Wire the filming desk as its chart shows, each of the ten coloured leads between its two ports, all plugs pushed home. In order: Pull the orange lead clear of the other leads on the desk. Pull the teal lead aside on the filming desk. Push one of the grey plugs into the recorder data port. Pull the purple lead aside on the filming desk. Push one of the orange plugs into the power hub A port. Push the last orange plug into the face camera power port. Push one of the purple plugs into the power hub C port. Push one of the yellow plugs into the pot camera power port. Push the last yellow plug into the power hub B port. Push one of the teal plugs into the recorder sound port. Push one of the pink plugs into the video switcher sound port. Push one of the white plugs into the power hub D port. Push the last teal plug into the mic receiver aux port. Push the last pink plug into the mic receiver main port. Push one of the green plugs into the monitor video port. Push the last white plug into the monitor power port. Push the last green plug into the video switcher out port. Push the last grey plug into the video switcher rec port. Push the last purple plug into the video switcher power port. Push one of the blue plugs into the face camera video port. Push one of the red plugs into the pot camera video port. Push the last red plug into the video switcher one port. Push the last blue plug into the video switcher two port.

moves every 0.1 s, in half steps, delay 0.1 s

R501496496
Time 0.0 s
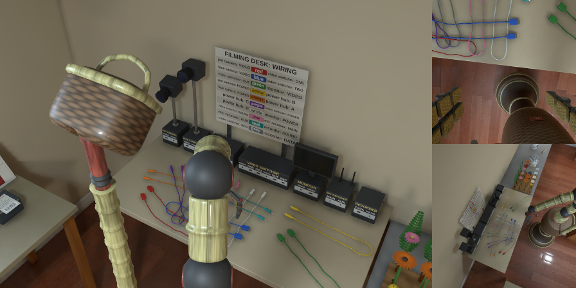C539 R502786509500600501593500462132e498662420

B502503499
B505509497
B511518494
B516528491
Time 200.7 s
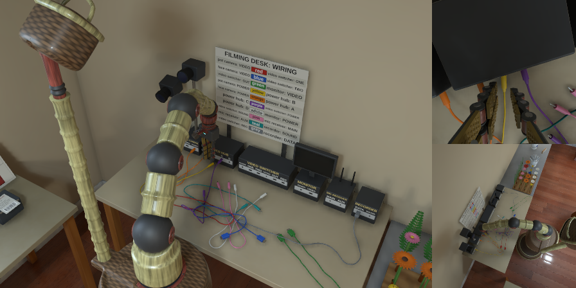C539 R492843647500600500569500427020e473716560

R499536496
R501520498
R501506496
R501500496
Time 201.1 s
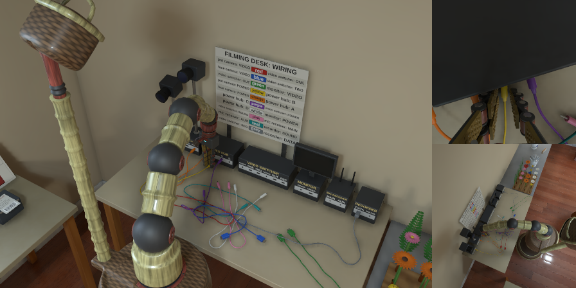C539 R492850647500600501569501427020e473720562

hold
R501496498500500500480
hold
hold
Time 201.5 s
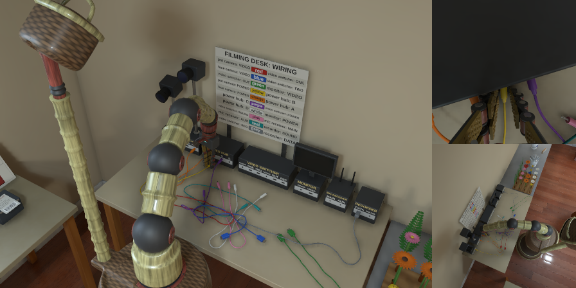C539 R492851647500600501569501427020e473720562

hold
hold
hold
hold
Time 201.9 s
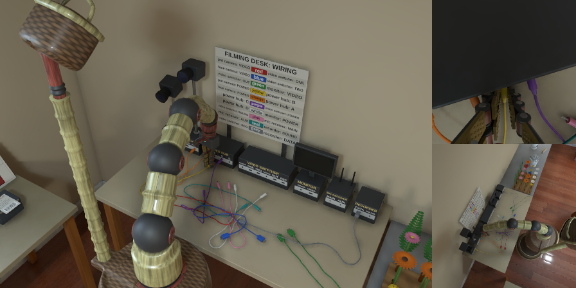C539 R492851647500600501569501427011e473720562

hold
hold
hold
R490486486
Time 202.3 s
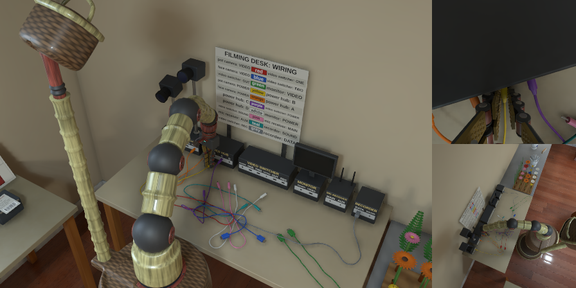C539 R492851647500600501569501427011e473720562

R480474477
R485454482500498500500
R497444491500490500500
R509458499500472500500
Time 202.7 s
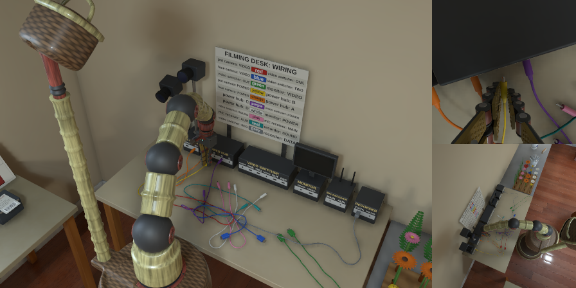C539 R489842644500600502571501429011e471713558

R516482501497460501500
R518500508497468501500
R516506514500482500500
R508506507
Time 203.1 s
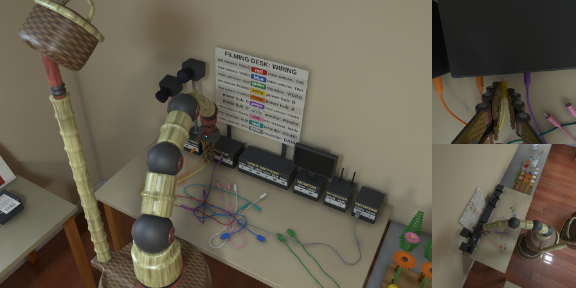C539 R492841645499600500584500446011e473714559

R502498501
hold
hold
R501496496500498500500
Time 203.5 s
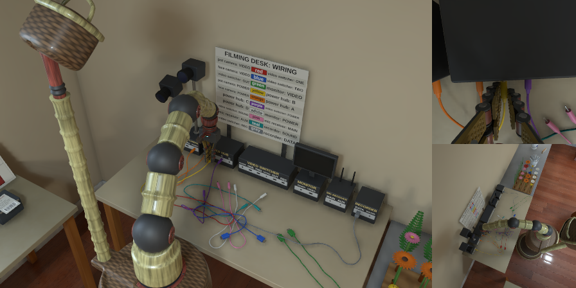C539 R493842646500600501585500448011e473715559

hold
R504496501
R505496504
R504496506
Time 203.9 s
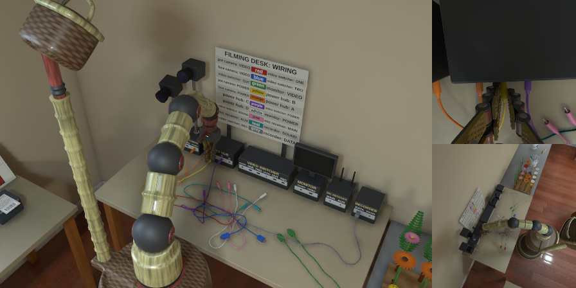C539 R493842647500600500586500448011e473716560

R504496506
R506496508
R509496511
R512496515
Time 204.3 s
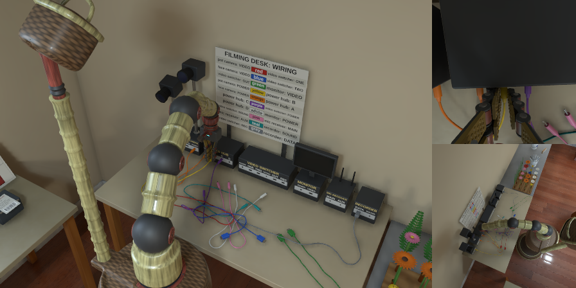C539 R494842648500600499586500448011e474718561

R513496517
R511496516
R506496508
R502496501
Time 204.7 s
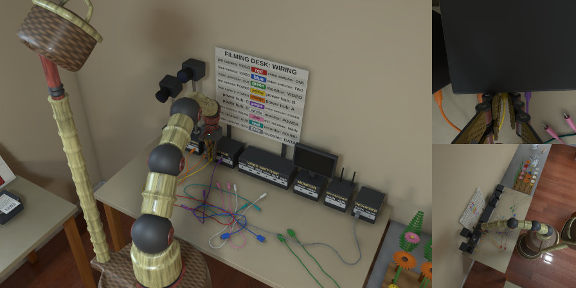C539 R495842649499600499586500448011e475720562

R500496494
R498496493
hold
hold
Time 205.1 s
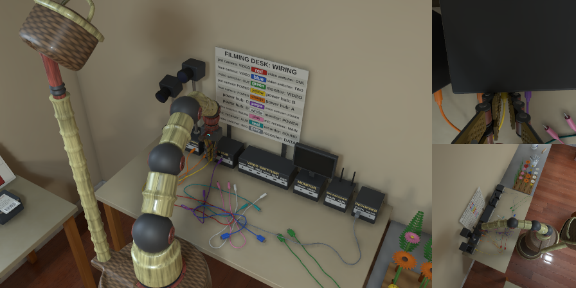C539 R495842649500600500586500448011e474718561

R499494496
R501494496500500500513
hold
hold
hold
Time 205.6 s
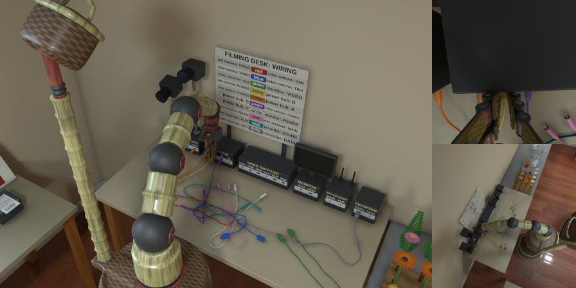C539 R495842649500600500586500448014e474717561

R501496498
hold
R499494497
R495480490
